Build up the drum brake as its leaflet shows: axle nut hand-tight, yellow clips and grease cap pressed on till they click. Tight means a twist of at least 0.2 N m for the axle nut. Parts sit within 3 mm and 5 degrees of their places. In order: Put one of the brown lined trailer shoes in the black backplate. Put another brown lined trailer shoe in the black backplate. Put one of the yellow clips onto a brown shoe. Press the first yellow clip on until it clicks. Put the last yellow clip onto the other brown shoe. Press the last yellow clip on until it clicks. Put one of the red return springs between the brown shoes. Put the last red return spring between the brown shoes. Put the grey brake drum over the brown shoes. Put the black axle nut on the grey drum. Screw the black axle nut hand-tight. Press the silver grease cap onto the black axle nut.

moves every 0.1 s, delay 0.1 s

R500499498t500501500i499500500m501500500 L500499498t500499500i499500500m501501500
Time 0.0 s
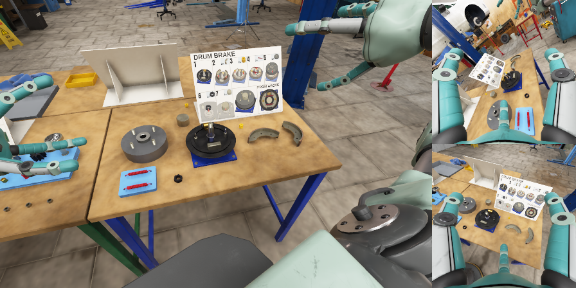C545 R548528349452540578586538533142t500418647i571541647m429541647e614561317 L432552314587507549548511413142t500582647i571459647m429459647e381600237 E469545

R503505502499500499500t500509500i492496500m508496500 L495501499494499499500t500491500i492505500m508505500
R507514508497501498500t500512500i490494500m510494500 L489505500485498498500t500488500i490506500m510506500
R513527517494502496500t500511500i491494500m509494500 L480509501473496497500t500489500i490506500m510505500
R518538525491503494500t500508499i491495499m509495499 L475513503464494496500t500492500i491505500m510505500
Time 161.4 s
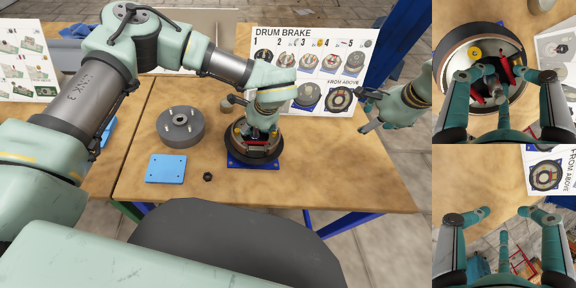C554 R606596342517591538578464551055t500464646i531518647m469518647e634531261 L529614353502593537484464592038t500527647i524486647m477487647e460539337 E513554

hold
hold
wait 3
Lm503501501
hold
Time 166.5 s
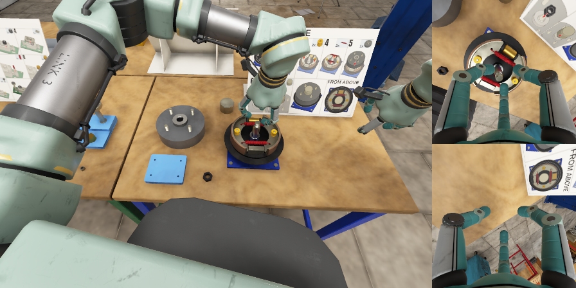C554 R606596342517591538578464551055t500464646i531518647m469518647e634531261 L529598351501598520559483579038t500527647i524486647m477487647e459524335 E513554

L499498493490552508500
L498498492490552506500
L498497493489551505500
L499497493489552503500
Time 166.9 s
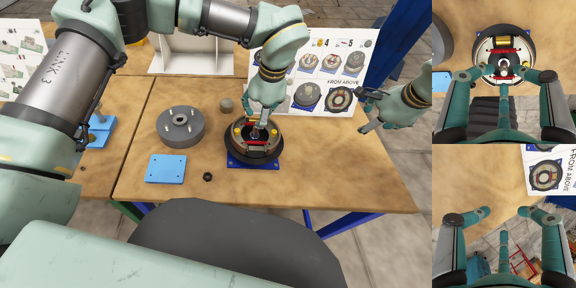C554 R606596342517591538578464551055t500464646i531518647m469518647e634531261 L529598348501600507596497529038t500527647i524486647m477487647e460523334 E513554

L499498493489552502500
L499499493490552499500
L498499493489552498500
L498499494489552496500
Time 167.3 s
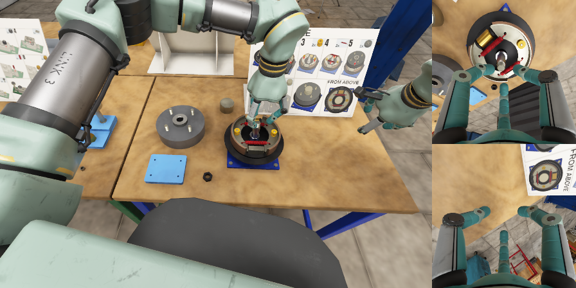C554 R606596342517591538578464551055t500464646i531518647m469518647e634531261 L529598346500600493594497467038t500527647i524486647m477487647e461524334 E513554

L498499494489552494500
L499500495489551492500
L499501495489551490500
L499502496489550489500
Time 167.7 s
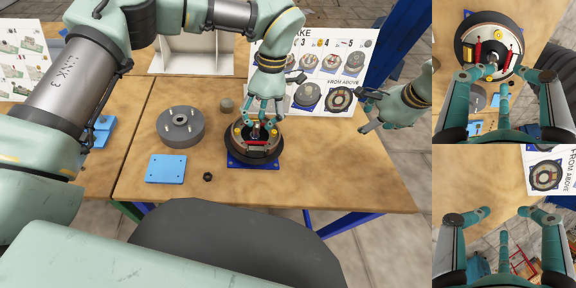C554 R606596342517591538578464551055t500464646i531518647m469518647e634531261 L529598344500598479556483419038t500527647i524486647m477487647e463526334 E513554

L499504496489549488500
L499509497491542488500
L499517497492533490500
L498524498496519494500
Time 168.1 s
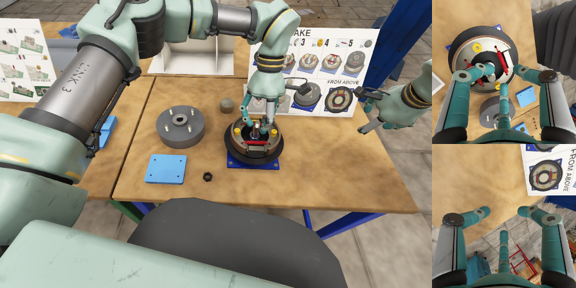C554 R606596342517591538578464551055t500464646i531518647m469518647e634531261 L529601342499595468504468405038t500527647i524486647m477487647e465531335 E513554

L498528498498509497500
L498525499500502499500
L498519499
L498510499
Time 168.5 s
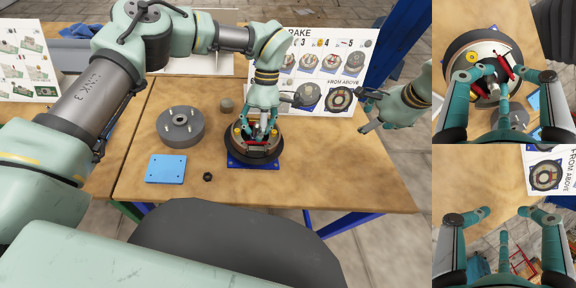C554 R606596342517591538578464551055t500464646i531518647m469518647e634531261 L529610342499594466496466406038t500527647i524486647m477487647e466538336 E513554

hold
hold
L499499499
hold
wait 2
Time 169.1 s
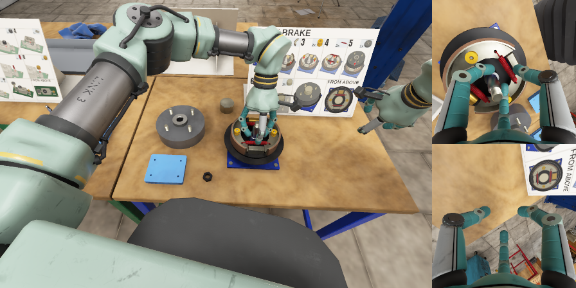C554 R606596342517591538578464551055t500464646i531518647m469518647e634531261 L529612342499594466496466406038t500527647i524486647m477487647e466539336 E513554

L497501499
L497504500499500500500
L497506501
L498506501
L498504501
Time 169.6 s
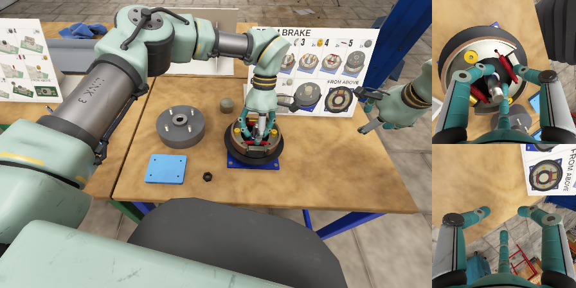C554 R606596342517591538578464551055t500464646i531518647m469518647e634531261 L528613343499594465496465406038t500527647i524486647m477487647e466540336 E513554

L498501501
L499499502
L499498503
L499498504
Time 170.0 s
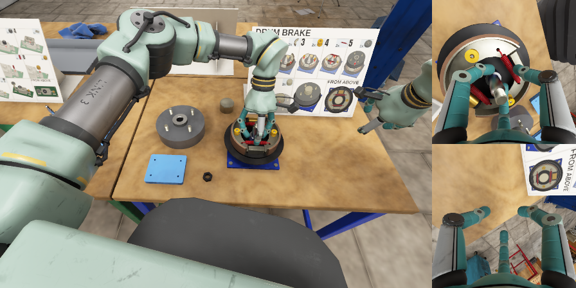C554 R606596342517591538578464551055t500464646i531518647m469518647e634531261 L528614344499594465496465406038t500527647i524486647m477487647e466541336 E513554

L499498504
L499498503
L499498503
hold
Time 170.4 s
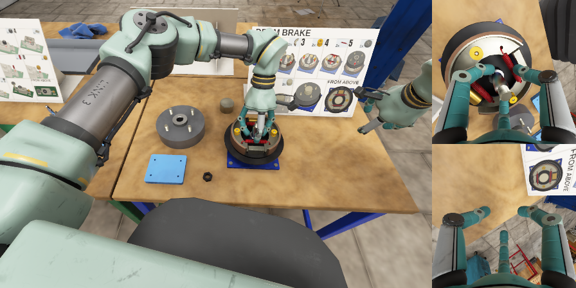C554 R606596342517591538578464551055t500464646i531518647m469518647e634531261 L528614345499594465496465406038t500527647i524486647m477487647e467541335 E513554

hold
hold
L498499500
hold
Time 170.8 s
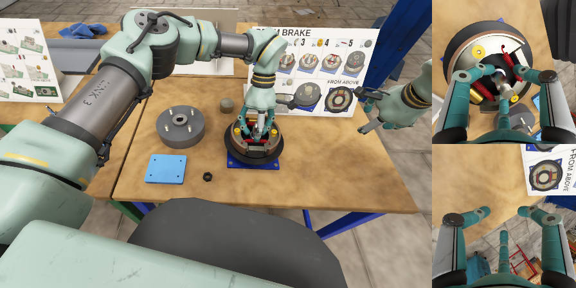C554 R606596342517591538578464551055t500464646i531518647m469518647e634531261 L528614346499594465496465406038t500527647i524486647m477487647e468541335 E513554

hold
L499499499
L499499498
L499499496
L498500495
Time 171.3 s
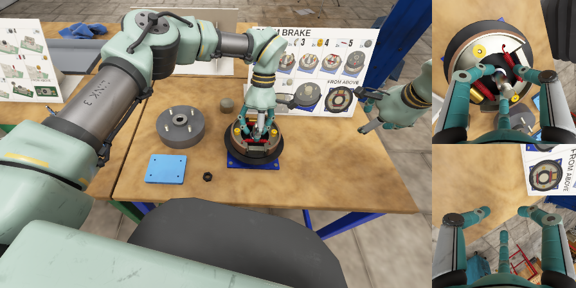C554 R606596342517591538578464551055t500464646i531518647m469518647e634531261 L528614346499594465496465406038t500527647i524486647m477487647e468541335 E513554

L498500495
L498500495
L498499495500499501500
L499498495500495502500
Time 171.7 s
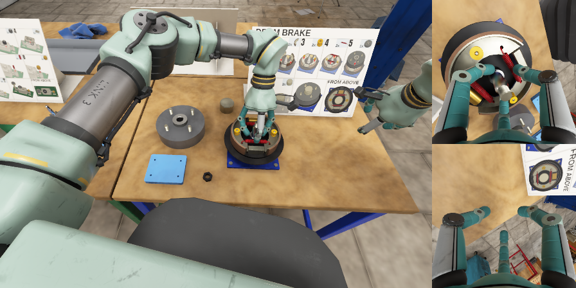C554 R606596342517591538578464551055t500464646i531518647m469518647e634531261 L528614345499594465497465406038t500527647i524486647m477487647e467541336 E513554

L499496495499490504500
L499496494499485506500
L499497494499484506500
L499498495499487505500
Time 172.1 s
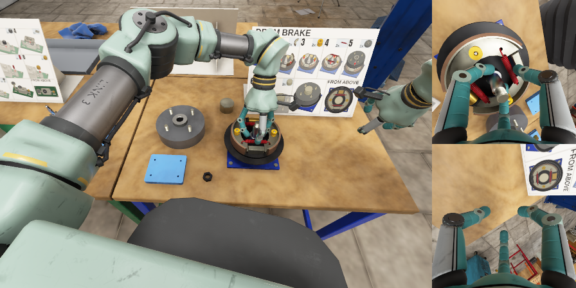C554 R606596342517591538578464551055t500464646i531518647m469518647e634531261 L528614343498593464510465407038t500527647i524486647m477487647e467540335 E513554

L499499496499491503500
hold
L499499497
hold
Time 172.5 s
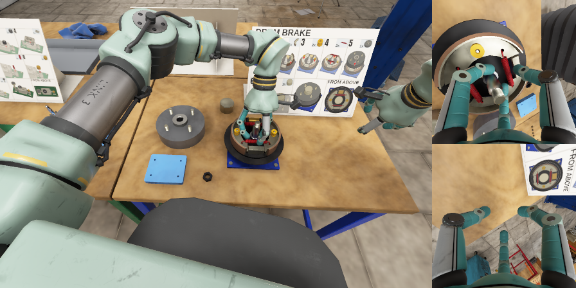C554 R606596342517591538578464551055t500464646i531518647m469518647e634531261 L529614342498593463521464409038t500527647i524486647m477487647e467541336 E513554

hold
hold
L498499498
L498499497
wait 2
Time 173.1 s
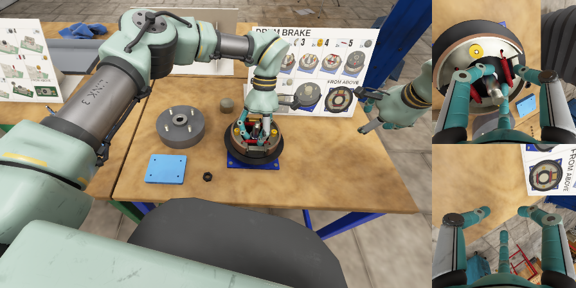C554 R606596342517591538578464551055t500464646i531518647m469518647e634531261 L529614342498593463521464409038t500527647i524486647m477487647e467540336 E513554

hold
Lm503501501
hold
hold
Lm502502501
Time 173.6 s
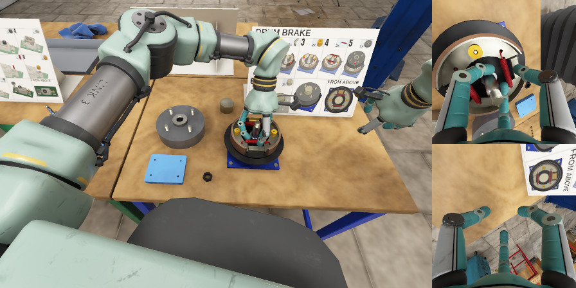C554 R606596342517591538578464551055t500464646i531518647m469518647e634531261 L529614342498593463521464409036t500527647i524486647m479487648e467540336 E513554

Lm502502501
Lm503502500
Lm504502499
Lm504503499
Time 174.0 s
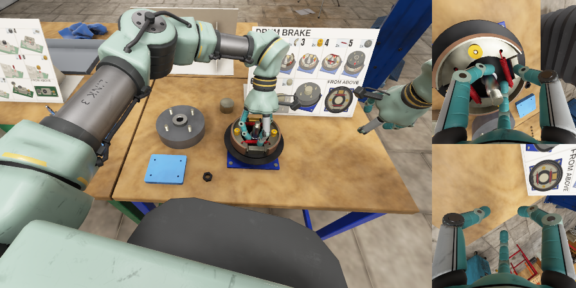C554 R606596342517591538578464551055t500464646i531518647m469518647e634531261 L529614342498593463521464409034t500527647i524486647m482489648e467540336 E513554

Lm504502499
Lm504502499
Lm504502499
hold
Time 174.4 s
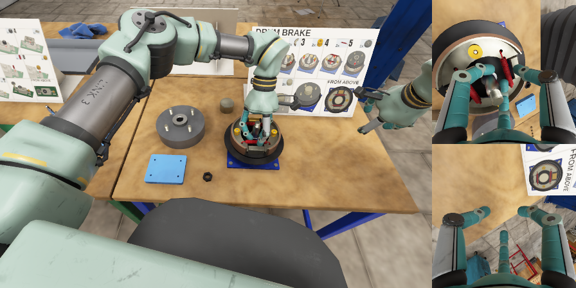C554 R606596342517591538578464551055t500464646i531518647m469518647e634531261 L529614342498593463521464409031t500527647i524486647m486492647e467540336 E513554

hold
hold
hold
Lm503502500
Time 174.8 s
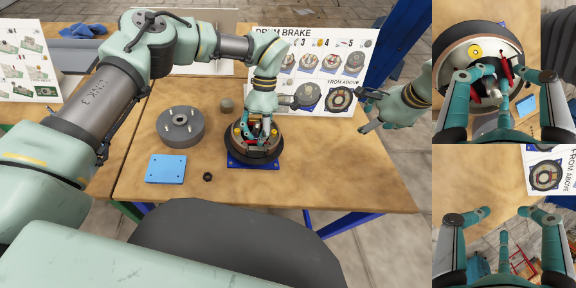C554 R606596342517591538578464551055t500464646i531518647m469518647e634531261 L529614342498593463521464409029t500527647i524486647m488493647e467540336 E513554

hold
hold
hold
hold
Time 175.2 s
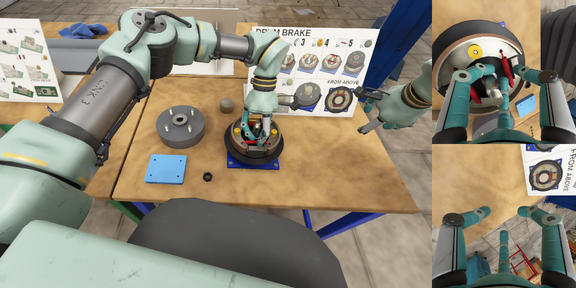C554 R606596342517591538578464551055t500464646i531518647m469518647e634531261 L529614342498593463521464409027t500527647i524486647m491495647e467540336 E513554

hold
hold
hold
hold
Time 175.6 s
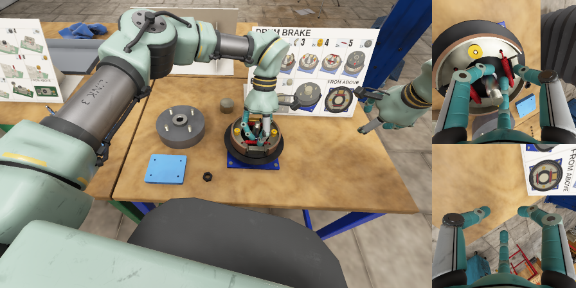C554 R606596342517591538578464551055t500464646i531518647m469518647e634531261 L529614342498593463521464409027t500527647i524486647m491495647e467540336 E513554

L498498499501506498500
L498498500502513495500
L497498502502518493500
L497499502502518493500
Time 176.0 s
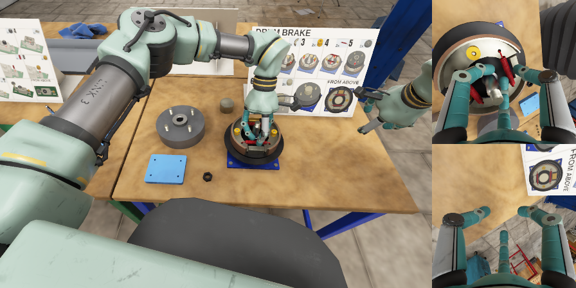C554 R606596342517591538578464551055t500464646i531518647m469518647e634531261 L528613342498594465508465407027t500527647i524486647m491495647e466540336 E513554

L497500502501512495500
L498501502
L499501502
L499500502
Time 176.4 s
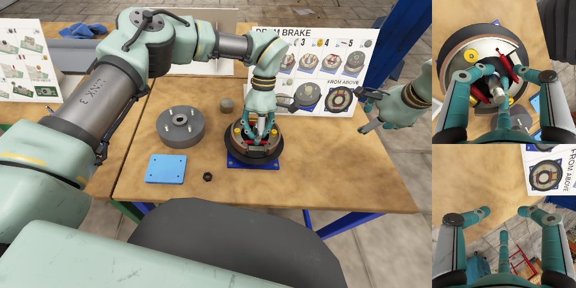C554 R606596342517591538578464551055t500464646i531518647m469518647e634531261 L528614344498594466497466406027t500527647i524486647m491495647e466540336 E513554

L499499502m501500500
L499498503
L499498503m503499500
L499498504m504497500
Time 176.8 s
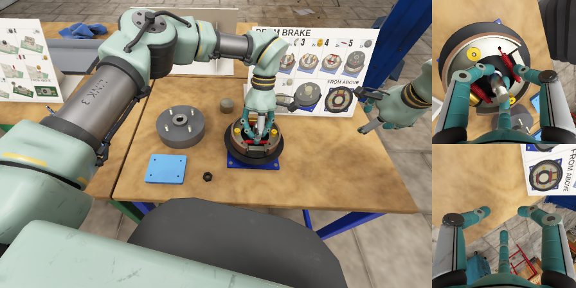C554 R606596342517591538578464551055t500464646i531518647m469518647e634531261 L528614345498594465497465406027t500527647i524486647m490497647e467540336 E513554

L499498504
L499498505m504497499
Lm503497499
hold
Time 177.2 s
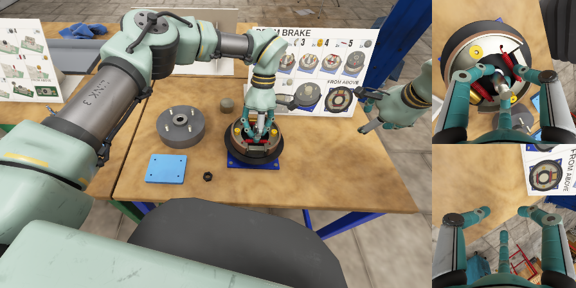C554 R606596343517591538578464551055t500464646i531518647m469518647e634531262 L528614346498594465497465406028t500527647i524486647m489499647e468541336 E513554

hold
hold
hold
Lm502498500
Lm501500500
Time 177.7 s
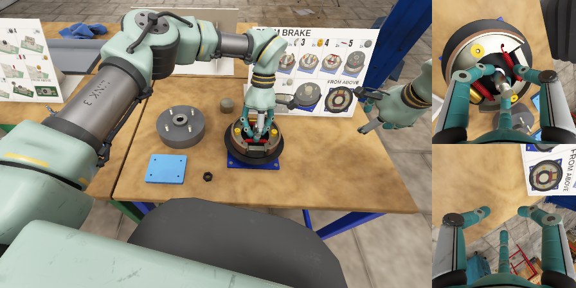C554 R606596343517591538578464551055t500464646i531518647m469518647e634531261 L528614346498594465497465406028t500527647i524486647m488499647e468541336 E513554

L499499500t500502500i501499500m499499500
Lt500503500i503498500m498498500
Lt500504500i504498500m497497500
Lt500503500i501500500
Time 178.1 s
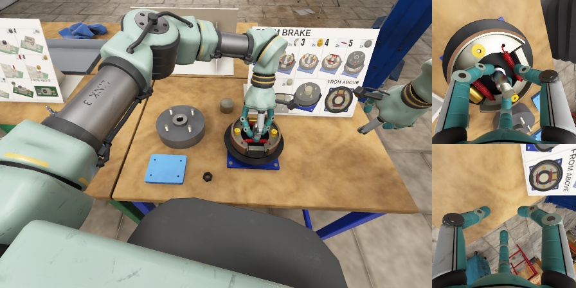C554 R606596342517591538578464551055t500464646i531518647m469518647e634531261 L528614346498594466497466406033t500529647i525485647m486499648e468541335 E513554

Li498501500m499497500
Lt500499500
Lt500496500i498501500m500499500
hold
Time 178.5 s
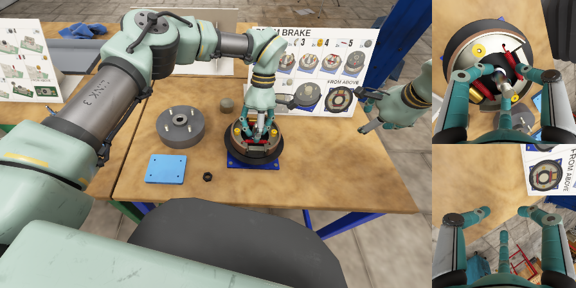C554 R606596342517591538578464551055t500464646i531518647m469518647e634531261 L528614346498594466497466406034t500531647i524486647m484496648e467541335 E513554

hold
hold
Lt500499500
hold
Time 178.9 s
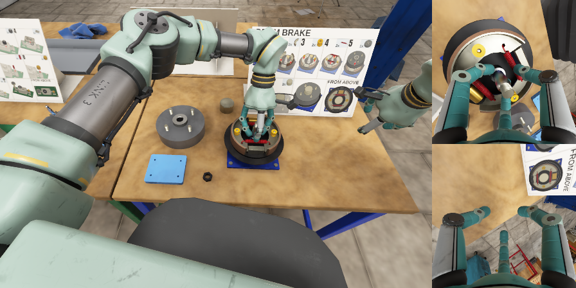C554 R606596342517591538578464551055t500464646i531518647m469518647e634531261 L528614346498594466497466406032t500528647i524486647m484496648e467541335 E513554

Lt500499500
hold
hold
hold
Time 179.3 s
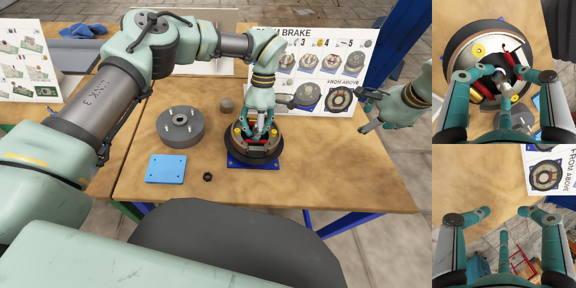C554 R606596342517591538578464551055t500464646i531518647m469518647e634531261 L528614346498594466497466406032t500527647i524486647m484496648e467541335 E513554

hold
hold
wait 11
Lt500499499
hold
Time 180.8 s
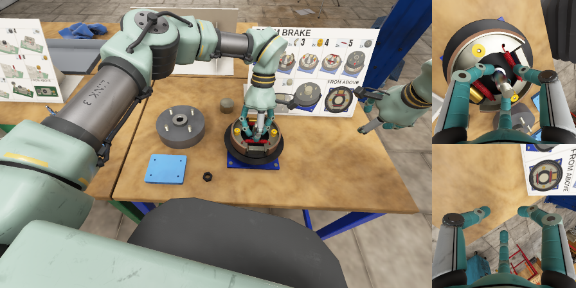C554 R606596342517591538578464551055t500464646i531518647m469518647e634531261 L528614346498594466497466406032t500527647i524486647m484496648e468541335 E513554

hold
hold
Lt500501501
hold
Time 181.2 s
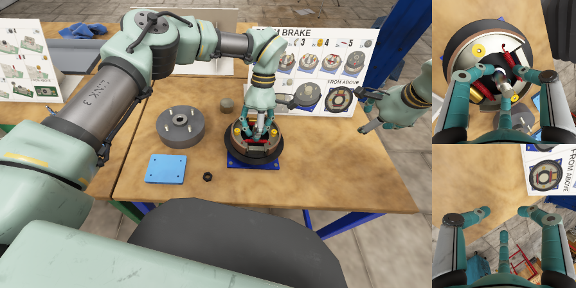C554 R606596342517591538578464551055t500464646i531518647m469518647e634531261 L528614346498594466497466406031t500526646i524486647m484496648e467541335 E513554

hold
hold
hold
hold
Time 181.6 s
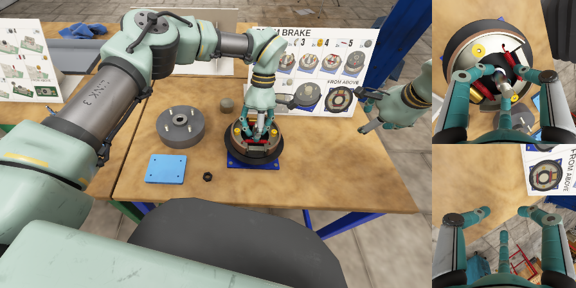C554 R606596342517591538578464551055t500464646i531518647m469518647e634531261 L528614346498594466497466406032t500528647i524486647m484496648e468541335 E513554

L498499500
hold
hold
L499499500
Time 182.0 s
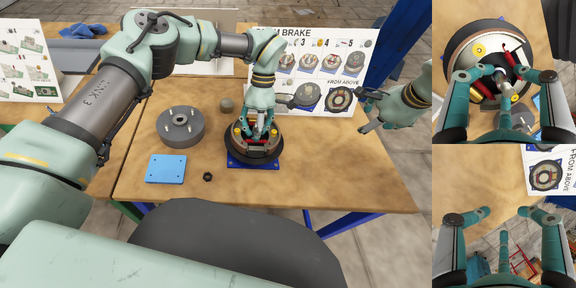C554 R606596342517591538578464551055t500464646i531518647m469518647e634531261 L528614347498594466497466406032t500528647i524486647m484496648e468541335 E513554

Lt500499500
hold
hold
hold
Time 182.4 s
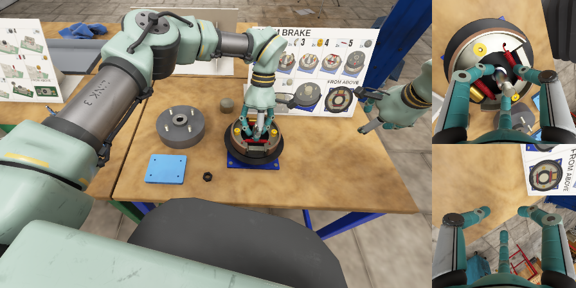C554 R606596342517591538578464551055t500464646i531518647m469518647e634531261 L528614347498594465497465406031t500527647i524486647m484496648e468541335 E513554

hold
hold
hold
hold
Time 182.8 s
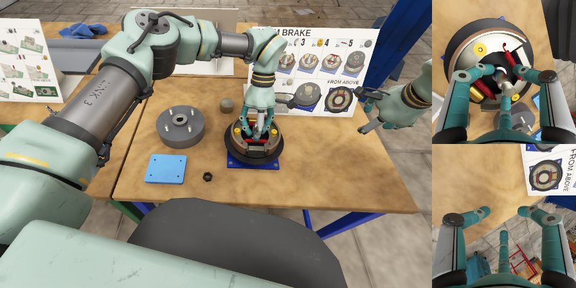C554 R606596342517591538578464551055t500464646i531518647m469518647e634531261 L528614347498594466497465406031t500527647i524486647m484496648e468541335 E513554

hold
Lt500500499
hold
Lm501500499
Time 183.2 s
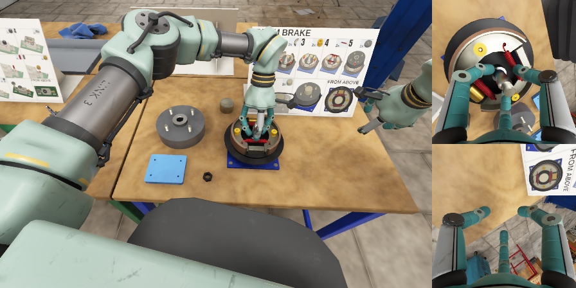C554 R606596342517591538578464551055t500464646i531518647m469518647e634531261 L528614347498594466497466406031t500527646i524486647m484496648e468541335 E513554

Lt500501500
L498499497
L498499496t500501501
hold
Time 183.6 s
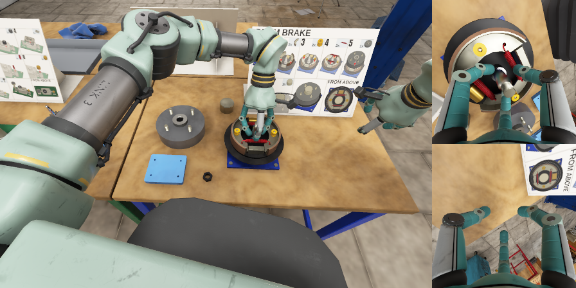C554 R606596342517591538578464551055t500464646i531518647m469518647e634531261 L528614347498594466497466406032t500527646i524486647m484496647e468541335 E513554

L499498496
L499498496
L499499495t500499500
L498498496
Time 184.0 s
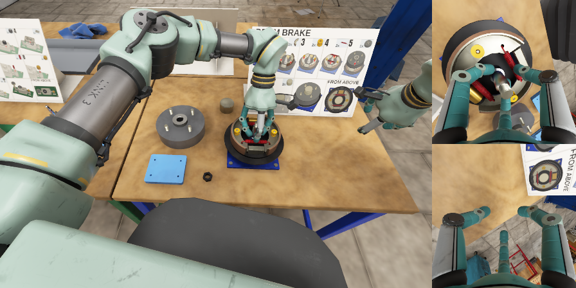C554 R606596342517591538578464551055t500464646i531518647m469518647e634531261 L528614346498594466497466406032t500528647i524486647m485496647e467540335 E513554

L498497497
L498496496500497501500
L499497494499491503500m498498500
L500498491498486505500m492492500
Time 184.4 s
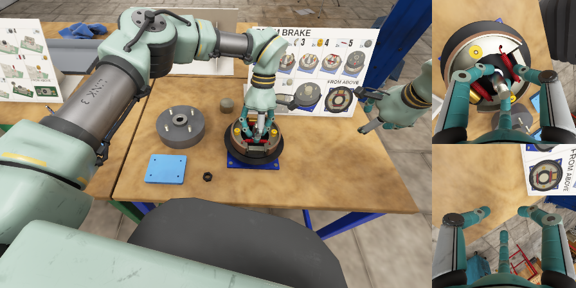C554 R606596342517591538578464551055t500464646i531518647m469518647e634531261 L528613344498594465501465406031t500527647i524486647m484496647e466540336 E513554

L500499491498483506500m491491500
L499500492498486506500m493493500
L499500493499490504500m497496500
hold
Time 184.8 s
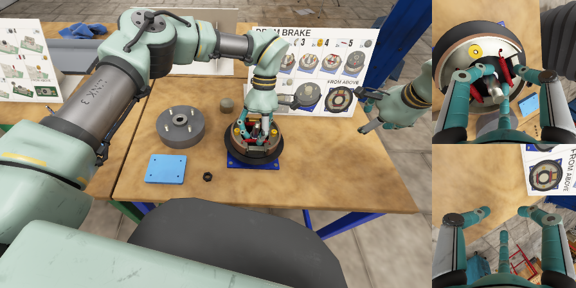C554 R606596342517591538578464551055t500464646i531518647m469518647e634531261 L528613342498593463520464409039t500527647i524486647m476487647e467540336 E513554

hold
hold
L498499499500500500500
Lm502501500
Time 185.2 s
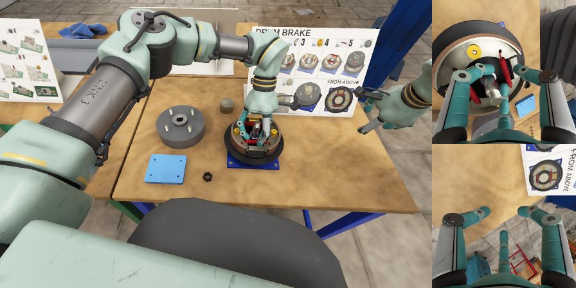C554 R606596342517591538578464551055t500464646i531518647m469518647e634531261 L528613342498593463521464409039t500527647i524486647m476487647e466540336 E513554

Lm503502500
hold
Lm503502500
Lm503502500
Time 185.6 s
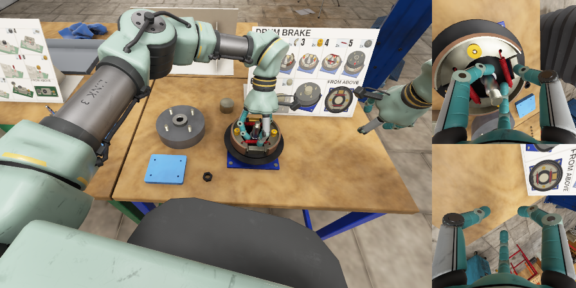C554 R606596342517591538578464551055t500464646i531518647m469518647e634531261 L528614342498593463521464409037t500527647i524486647m479488647e466541336 E513554

L499498498
hold
hold
hold
